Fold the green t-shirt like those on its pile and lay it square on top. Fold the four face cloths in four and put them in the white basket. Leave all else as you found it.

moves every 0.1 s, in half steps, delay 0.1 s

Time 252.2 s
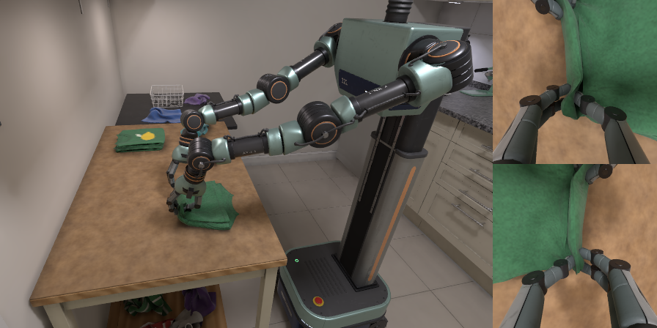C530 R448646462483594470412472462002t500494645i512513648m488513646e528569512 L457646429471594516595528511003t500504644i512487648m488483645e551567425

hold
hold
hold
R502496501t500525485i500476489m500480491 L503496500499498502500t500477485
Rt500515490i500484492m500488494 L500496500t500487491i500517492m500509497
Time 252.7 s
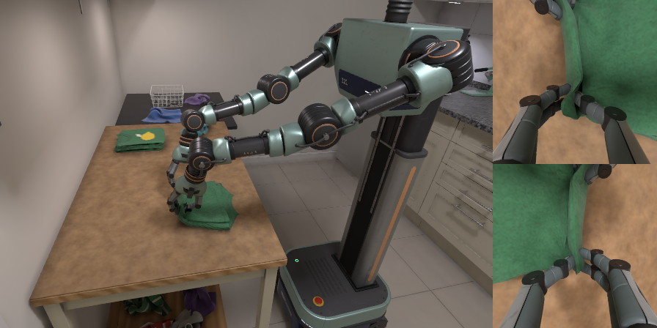C530 R448646462483594470412472462002t500494645i512513648m488513646e528569512 L457646429471594516595528511003t500504644i512487648m488483645e552569426

R500496503500500503500t500494498i500501497m500503498 L500496500499500504500t500508499i500499497m500498500
R500496503499500504500t500479501i500513499m500514501 L501496498t500523501i500486499m500490502
R502494501t500477501i500516499m500516501 L503498500499500504500t500525502i500483499m500488502
R502494501499500502500t500478501i500516500m500515501 L498494499t500522501i500484500
R500496500499500502500t500491500i500508500m500507500 L502496501499500502500t500509500i500493500m500496500
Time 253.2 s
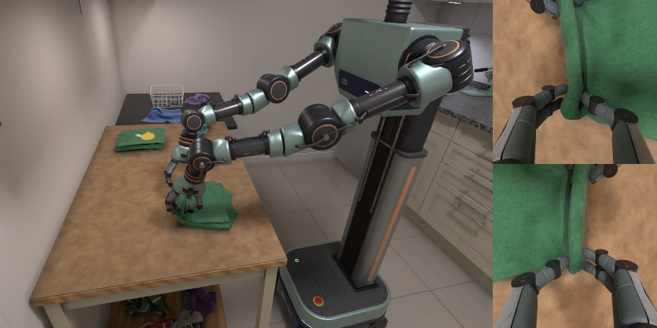C530 R447646462481593470412470462026t500478645i512521646m488522646e528568512 L456646429468593515594531511027t500522645i512478647m488476646e552570426

R500496500499502504500t500498500i500502500m500502500 L500494497498498503500t500501500m500499500
R502496501m500499500 L503498500499498504500t500499500m500501500
R504498501499500502500t500507499i500495499m500494499 L503496500t500495499i500504499m500504499
R502492501499500504500t500501500i500499500m500499500 L500494500500500503500t500491498i500508499m500508499
R500494503t500505499i500496500m500496499 L498496499498500503500t500490497i500508498m500508498
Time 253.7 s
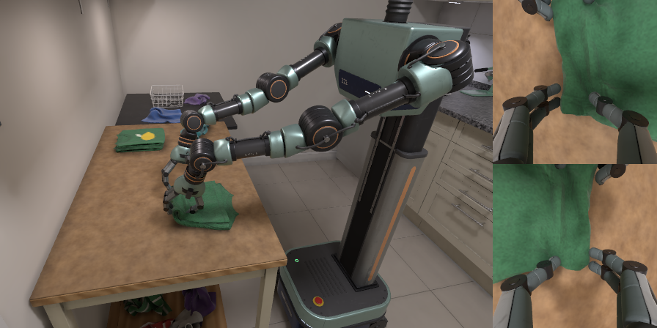C530 R446646461479593469413468463040t500471645i512528646m488528646e527568512 L455646428465593514594533512040t500529645i512472646m488473646e552570426

Rt500498501i500502501m500502501 Lt500494499i500505499
Li500503500m500503500
Lt500501502i500500501m500500501
R506496502i500501500 L507496500
Rm500501500 Lt500502501
